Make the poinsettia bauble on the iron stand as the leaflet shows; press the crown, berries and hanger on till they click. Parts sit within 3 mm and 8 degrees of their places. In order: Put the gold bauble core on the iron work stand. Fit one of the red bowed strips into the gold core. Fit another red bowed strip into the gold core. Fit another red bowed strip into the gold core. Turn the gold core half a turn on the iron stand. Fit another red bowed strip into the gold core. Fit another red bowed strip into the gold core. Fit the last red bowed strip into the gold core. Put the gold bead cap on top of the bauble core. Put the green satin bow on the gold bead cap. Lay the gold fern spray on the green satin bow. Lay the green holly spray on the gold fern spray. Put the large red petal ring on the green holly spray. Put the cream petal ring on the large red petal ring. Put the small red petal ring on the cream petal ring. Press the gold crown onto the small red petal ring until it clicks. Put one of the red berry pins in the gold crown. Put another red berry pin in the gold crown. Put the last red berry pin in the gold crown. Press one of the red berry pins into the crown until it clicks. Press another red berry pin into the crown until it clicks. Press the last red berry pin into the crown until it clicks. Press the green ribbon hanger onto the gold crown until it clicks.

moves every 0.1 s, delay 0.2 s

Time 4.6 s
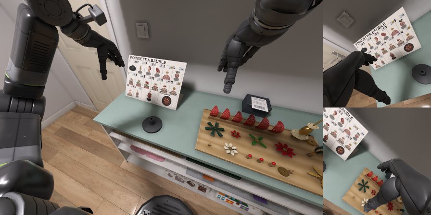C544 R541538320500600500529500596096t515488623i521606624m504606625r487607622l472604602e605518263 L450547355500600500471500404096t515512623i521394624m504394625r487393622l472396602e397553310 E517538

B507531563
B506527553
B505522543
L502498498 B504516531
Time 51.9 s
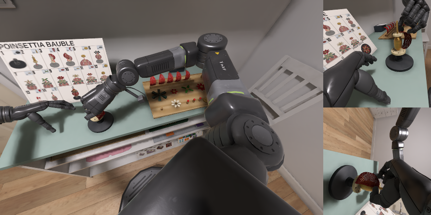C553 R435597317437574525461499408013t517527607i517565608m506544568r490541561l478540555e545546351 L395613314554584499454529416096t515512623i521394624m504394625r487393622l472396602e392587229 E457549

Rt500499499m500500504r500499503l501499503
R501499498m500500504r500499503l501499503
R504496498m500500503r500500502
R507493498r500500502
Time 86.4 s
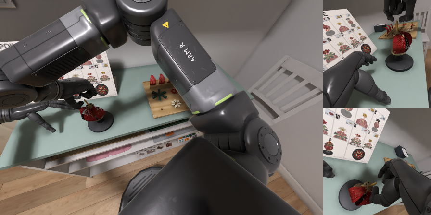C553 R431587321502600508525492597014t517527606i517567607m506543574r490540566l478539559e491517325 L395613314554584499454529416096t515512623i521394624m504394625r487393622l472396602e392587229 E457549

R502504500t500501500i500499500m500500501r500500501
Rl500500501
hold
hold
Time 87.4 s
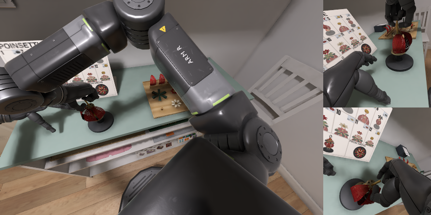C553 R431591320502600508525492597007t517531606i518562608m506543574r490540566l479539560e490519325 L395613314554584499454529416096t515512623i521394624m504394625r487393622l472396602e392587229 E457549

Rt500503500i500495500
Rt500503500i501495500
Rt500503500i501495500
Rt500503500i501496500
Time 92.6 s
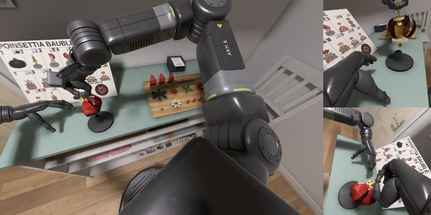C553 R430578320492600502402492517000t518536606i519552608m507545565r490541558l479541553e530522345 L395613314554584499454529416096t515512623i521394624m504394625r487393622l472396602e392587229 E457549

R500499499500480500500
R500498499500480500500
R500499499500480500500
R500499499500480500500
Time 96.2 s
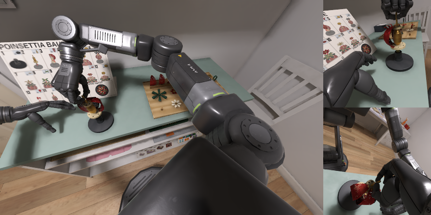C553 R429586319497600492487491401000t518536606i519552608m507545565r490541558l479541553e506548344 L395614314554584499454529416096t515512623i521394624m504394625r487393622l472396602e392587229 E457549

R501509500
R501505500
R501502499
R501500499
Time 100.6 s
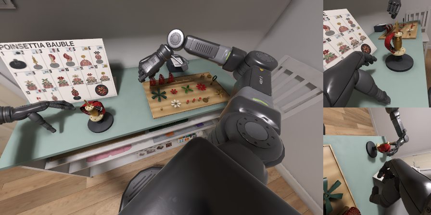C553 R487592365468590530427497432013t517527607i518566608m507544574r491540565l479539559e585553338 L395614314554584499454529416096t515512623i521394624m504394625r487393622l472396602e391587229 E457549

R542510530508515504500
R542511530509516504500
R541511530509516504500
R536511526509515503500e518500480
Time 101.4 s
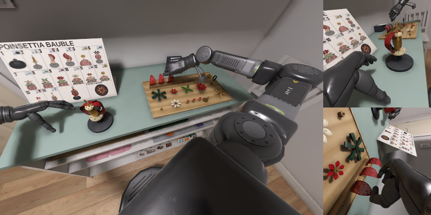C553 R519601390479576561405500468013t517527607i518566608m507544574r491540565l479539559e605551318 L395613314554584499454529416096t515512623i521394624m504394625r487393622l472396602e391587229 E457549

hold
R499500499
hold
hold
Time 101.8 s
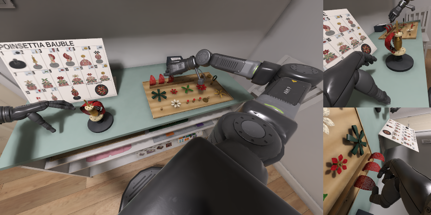C553 R520604393481575563404500470013t517527607i518566608m507544574r491540565l479539559e605551318 L395613314554584499454529416096t515512623i521394624m504394625r487393622l472396602e391587229 E457549

hold
hold
R498497499
hold
R499498498
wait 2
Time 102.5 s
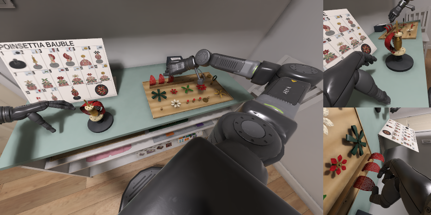C553 R519603393481575563404500470013t517527607i518566608m507544574r491540565l479539559e605551319 L395613314554584499454529416096t515512623i521394624m504394625r487393622l472396602e391587229 E457549

R501501501500499500500t499498500i499503500
R502504504500499501500t499493500i499507500
R502507506500499502500t499494500
R501507506
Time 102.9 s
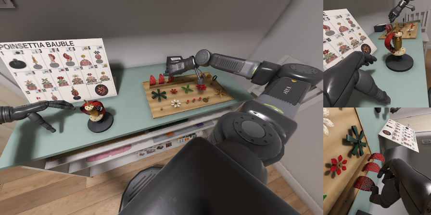C553 R519604393480575563405500470014t517527607i518567608m507544574r491540565l479539559e605551319 L395613314554584499454529416096t515512623i521394624m504394625r487393622l472396602e391587229 E457549

R500506505500499501500
R499504503
R499502501
hold
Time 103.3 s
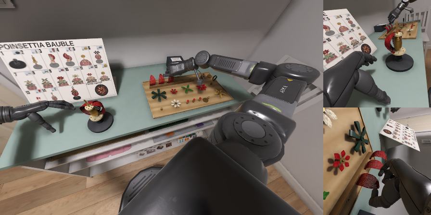C553 R520607396478575562405498469023t516521607i517573608m507544574r491540565l479539559e603552321 L395613314554584499454529416096t515512623i521394624m504394625r487393622l472396602e391587229 E457549

hold
hold
Rt501505500i500495500
hold
Ri501495500
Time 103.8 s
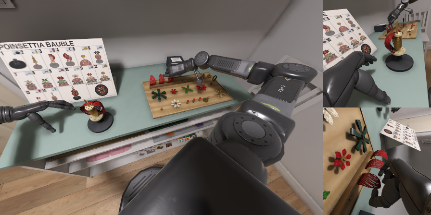C553 R519608396478575562405498468023t516521607i517573608m507544574r491540565l479539559e603552321 L395613314554584499454529416096t515512623i521394624m504394625r487393622l472396602e391587229 E457549

Rt500502500i501495500
Ri501495500
Rt500498499i500499499
Rt500500499i500499499m500500498r499500499l500500499
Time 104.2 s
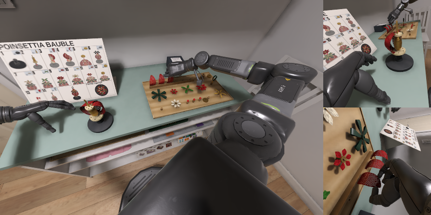C553 R519608396478575562405498468015t517525607i518567608m507544574r491540565l479539559e603552321 L395613314554584499454529416096t515512623i521394624m504394625r487393622l472396602e391587229 E457549

Rm500500497r500500497l500500498
Rt500503499i500497499m500500497l500500497
R500497499m500500497r500500497
R500496499m500500497r500501498l500501498
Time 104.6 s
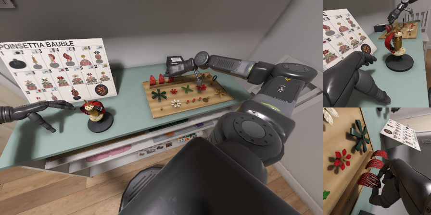C553 R519608396478575562405498468015t517524606i518566607m507544572r490540564l479539558e603552321 L395613314554584499454529416096t515512623i521394624m504394625r487393622l472396602e391587229 E457549

R500495499t500501500
R500496498
R500496498
hold
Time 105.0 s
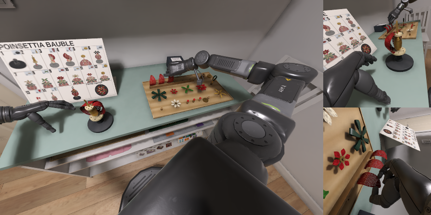C553 R519607396478575562405498468014t517526607i518565607m507544568r490541561l479540555e603552321 L395613314554584499454529416096t515512623i521394624m504394625r487393622l472396602e391587229 E457549

hold
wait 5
R501497499
R501494499
R501491499
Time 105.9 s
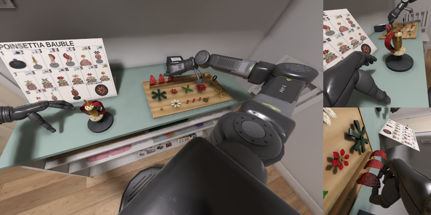C553 R519607396478575562405498468013t517526607i518565607m507544568r491541561l479540555e603552321 L395613314554584499454529416096t515512623i521394624m504394625r487393622l472396602e391587229 E457549

R500487498
R499478498
R499467498t499502499i500497500r499501499
R497457496500497499500
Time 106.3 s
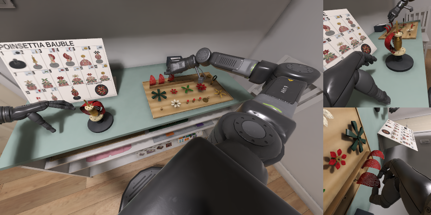C553 R520603396478575562405498468013t517526607i518565607m507544568r491541561l479540555e604552320 L395613314554584499454529416096t515512623i521394624m504394625r487393622l472396602e391587229 E457549

R494452491500494499500
R485457481499490499500
R476468469499488499500
R469478462499487499500
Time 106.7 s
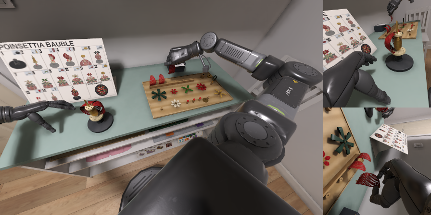C553 R518586394475575561407499463012t517527607i517565608m507544568r490542561l478540555e604551320 L395613314554584499454529416096t515512623i521394624m504394625r487393622l472396602e391587229 E457549

R467486458499487499500
R466493458500488499500
R466496457500489499500
R466499457499490499500
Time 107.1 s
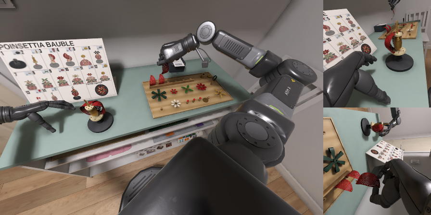C553 R505578378466576555415500447012t517527607i517565608m507544568r490542561l478540555e602551322 L395613314554584499454529416096t515512623i521394624m504394625r487393622l472396602e391587229 E457549

R465500457499490499500
R465502457500490499500
R466503457500489500500
R466504458499489500500
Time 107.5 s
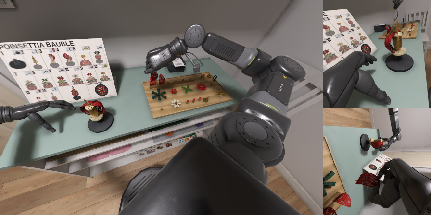C553 R490578361460577549424501435012t517527607i517565608m507544568r490542561l478540555e598551327 L395613314554584499454529416096t515512623i521394624m504394625r487393622l472396602e391587229 E457549

R466504457499490499500e475500521
R466505457500490499500e472499521
R466506457501489499500e467499522
R466508457500489499500
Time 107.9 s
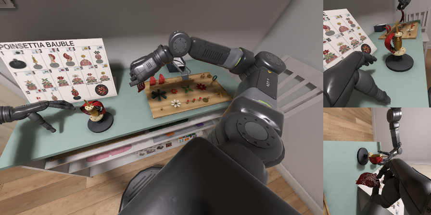C553 R476581343454578542434502425012t517527607i517565608m507544568r490542561l478540555e589552335 L395613314553584499453529416096t515512623i521394624m504394625r487393622l472396602e391587229 E457549

R466507458500489499500
R466507458500489500500
R466509459500488500500
R466512464500488499500
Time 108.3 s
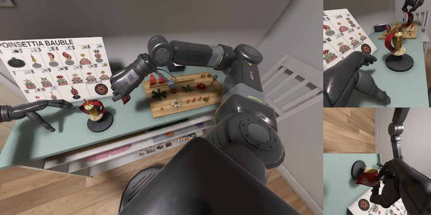C553 R462583326449579535447503415012t517527607i517565608m507544568r490542561l478540555e575551343 L395612314554584499454529416096t515512623i521394624m504394625r487393622l472396602e391587228 E457549

R466514471500489499500
R470515487500493500500e464505506
R474515501
R479511508
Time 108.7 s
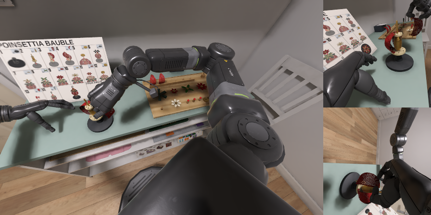C553 R448589312445580526461504408012t517527607i517565608m507544568r490542561l478540555e555553350 L395613314554584499454529416096t515512623i521394624m504394625r487393622l472396602e391587228 E457549

R482507508
R485502507
R488500505
R493499502
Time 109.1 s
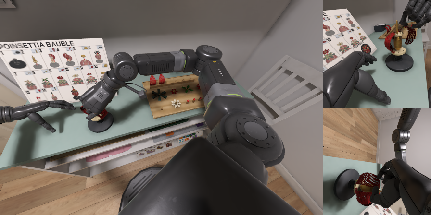C553 R438594316445580525462503408012t517527607i517565608m507544568r490542561l478540555e545556351 L395613314554584499454529416096t515512623i521394624m504394625r487393622l472396602e391587229 E457549

R498499500
hold
hold
hold
R501499500499500502500
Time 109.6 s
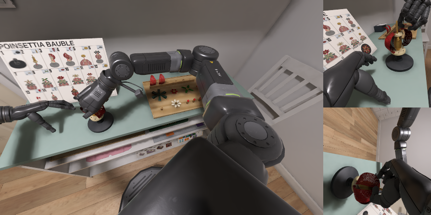C553 R436594317445579526462503408012t517527607i517565608m507544568r490542561l478540555e542557351 L395613314554584499454529416096t515512623i521394624m504394625r487393622l472396602e391587229 E457549

R501499500499500503500
R501499500499499504500
R501498500498499504500
R501499500499500503500
hold
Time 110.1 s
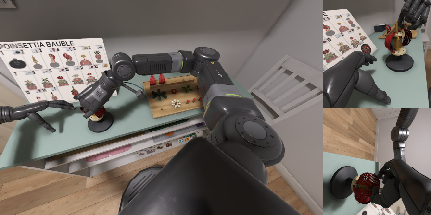C553 R436594317442578524462501407012t517527607i517565608m507544568r490542561l478540555e544558351 L395613314554584499454529416096t515512623i521394624m504394625r487393622l472396602e391587229 E457549

hold
hold
R500499499499499501500
R500500499
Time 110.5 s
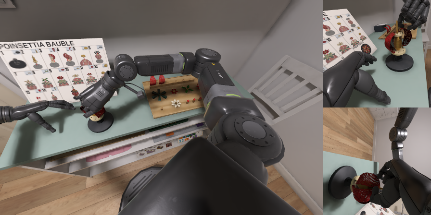C553 R436594317440576524462499407012t517527607i517565608m507544568r490542561l478540555e546559351 L395613314554584499454529416096t515512623i521394624m504394625r487393622l472396602e391587229 E457549

R501500499499499501500
R501500499
R501502499
R500504499
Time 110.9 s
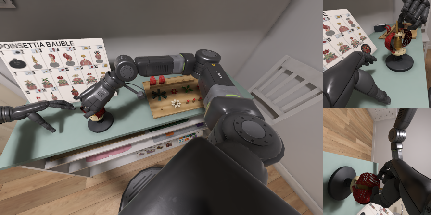C553 R436594317439576522464497407012t517527607i517565608m507544568r490542561l478540555e546560351 L395613314554584499454529416096t515512623i521394624m504394625r487393622l472396602e391587229 E457549

R500505499
R500505499
hold
hold
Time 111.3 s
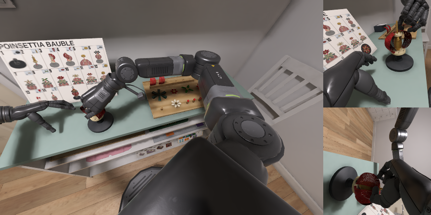C553 R436596317439576522464497407012t517527607i517565608m507544568r490542561l478540555e546561351 L395613314554584499454529416096t515512623i521394624m504394625r487393622l472396602e391587229 E457549

hold
Rt501500500i500498499
Rt499500500i500499500
Rt500499500i500501500
Rt500498500i500502500
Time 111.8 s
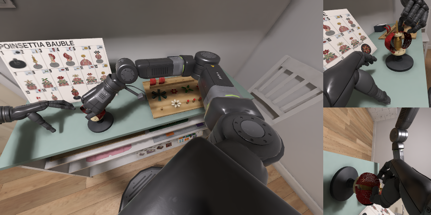C553 R436597317439576522464497407013t517527607i517565608m507544568r490542561l478540555e546561351 L395613314554584499454529416096t515512623i521394624m504394625r487393622l472396602e391587229 E457549

Rt500497500i500503500
Rt499495500i499506500m500500502r500500501l500500501
Rt500498500m500500504r500499503l500499502
Rm500500504r500498503l501499503
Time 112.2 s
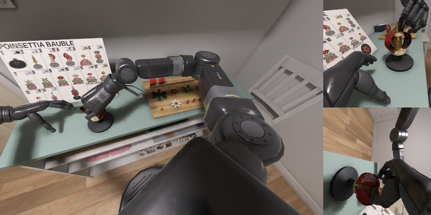C553 R436597317439576522464497407015t517525607i517567608m507544568r490542561l478540555e546561351 L395613314554584499454529416096t515512623i521394624m504394625r487393622l472396602e391587229 E457549

Ri500501499m500500503r500499503
Ri500500499m500500502r500500502l500500502
R502498499r500500502
R504495499l500500501
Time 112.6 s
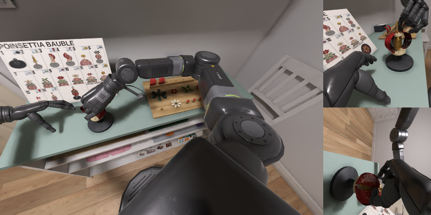C553 R436597317439576522464497407020t516523607i517571608m507544573r490540564l479539558e546561351 L395613314554584499454529416096t515512623i521394624m504394625r487393622l472396602e391587229 E457549

R507491498
R510487497
R511482496
R511477497e509487500
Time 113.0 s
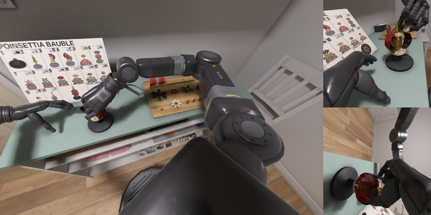C553 R437595317438576522464497407020t517523607i517571608m507544574r490540566l478539559e548560351 L395613314554584499454529416096t515512623i521394624m504394625r487393622l472396602e392587229 E457549

R515479504500504500500
R523488518500510500500
R531497529500514500500
R535501536501515500500
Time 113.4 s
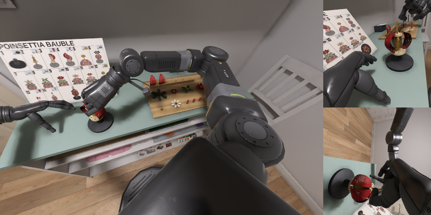C553 R442588317439576523462497408020t517523607i517571608m507544574r490540566l478539560e553556350 L395613314554584499454529416096t515512623i521394624m504394625r487393622l472396602e392587229 E457549

R536504538501514500500
R537505538500513499500
R537506539500513499500
R536507538501513499500
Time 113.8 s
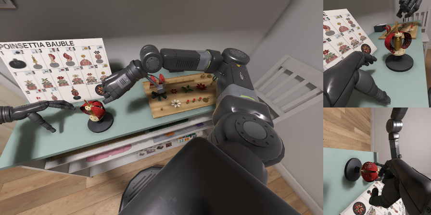C553 R456588331444575535444498417020t517523607i517571608m507544574r490540566l478539560e570555345 L395613314554584499454529416096t515512623i521394624m504394625r487393622l472396602e391587229 E457549

R536507539501513500500
R536507538500513500500
R536507538500513499500
R536508538500513499500
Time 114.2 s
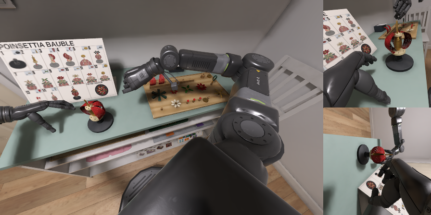C553 R471591348452576545430498429020t517523607i517571608m507544574r490540566l478539560e586555337 L395613314554584499454529416096t515512623i521394624m504394625r487393622l472396602e391587229 E457549

R535509537501513499500
R536509538501513499500
R536510538501514500500
R535510537500514500500
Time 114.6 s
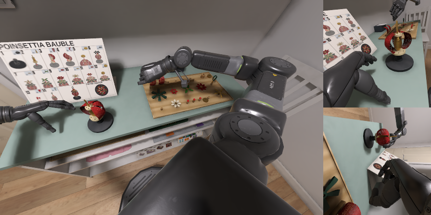C553 R487595365462576553418499443020t517523607i517571608m507544574r490540566l478539560e596553329 L395613314554584499454529416096t515512623i521394624m504394625r487393622l472396602e391587229 E457549

R532511534500514499500
R526511530501514499500
R518511523501511499500
R508509514
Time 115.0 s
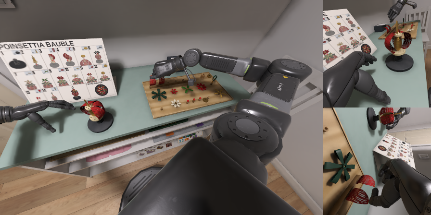C553 R502599381474576559408499460020t517523607i517571608m507544574r490540566l478539560e601551324 L395613314553584499454529416096t515512623i521394624m504394625r487393622l472396602e391587229 E457549

R501506507
hold
R499500499
R500499498
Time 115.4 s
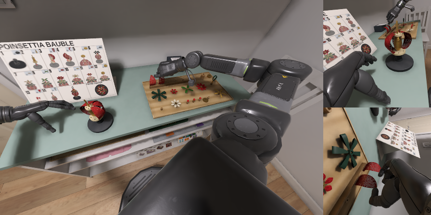C553 R506604388480576562405500469020t517523607i517571608m507544574r490540566l478539560e600551324 L395613314554584499454529416096t515512623i521394624m504394625r487393622l472396602e391587229 E457549

hold
R499499500t500498500i500502500
R497502502
R496505504
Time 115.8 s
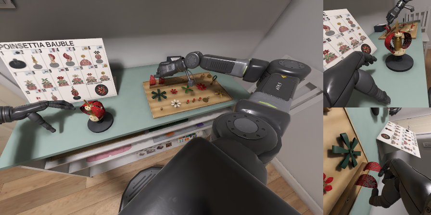C553 R506604389480576562405500469020t517523607i517571608m507544574r490540566l478539560e600551325 L395613314554584499454529416096t515512623i521394624m504394625r487393622l472396602e391587229 E457549

R496506504
R497505505
R497505504
R498503502
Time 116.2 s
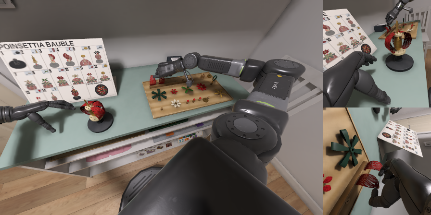C553 R505607391480576562405500469023t517521607i517573608m507544574r490540566l478539560e599552326 L395613314554584499454529416096t515512623i521394624m504394625r487393622l472396602e391587229 E457549

hold
hold
hold
Rt500505500i500495500
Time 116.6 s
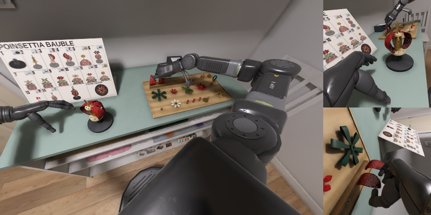C553 R504608392480576562405500469023t517521607i517573608m507544574r490540566l478539560e597553327 L395613314554584499454529416096t515512623i521394624m504394625r487393622l472396602e391587229 E457549

hold
Rt501504500i501495500
Rt501502500i501495500
Ri501495500
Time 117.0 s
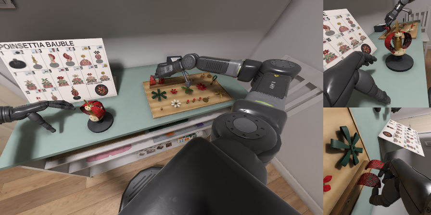C553 R504608392480576562405500469016t517525607i517569608m507544574r490540566l478539560e597553327 L395613314554584499454529416096t515512623i521394624m504394625r487393622l472396602e391587229 E457549

Rt500497500i500499500
Rt500500499i500499499m500500499r500501499l501500499
Ri500500499m500500497r500500497l501500497
Rt500503499i500497499
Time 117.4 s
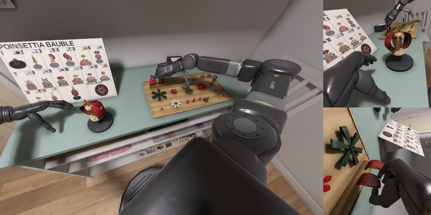C553 R504608392480576562405500469016t517524607i518566608m507544574r490540566l478539560e597553328 L395613314554584499454529416096t515512623i521394624m504394625r487393622l472396602e391587229 E457549

R500497499m500500497r500500497
R500496499m500500497r500501498l500501498
R500496499
R500496499t500502500r500501499
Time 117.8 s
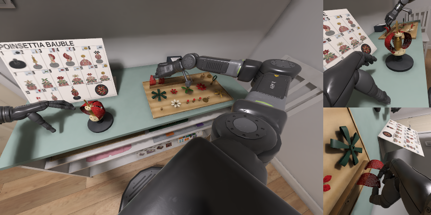C553 R504608392480576562405500469014t517526606i518565607m507544570r490540562l479539557e597553327 L395613314554584499454529416096t515512623i521394624m504394625r487393622l472396602e391587229 E457549

hold
R500497498
hold
hold
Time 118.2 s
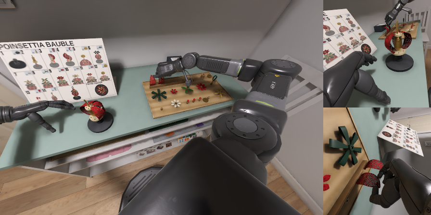C553 R504607392480576562405500469013t517527607i517565608m507544568r490541561l479540555e597553327 L395613314554584499454529416096t515512623i521394624m504394625r487393622l472396602e391587229 E457549

hold
R500496499
R500494499
R500491498
R500487498
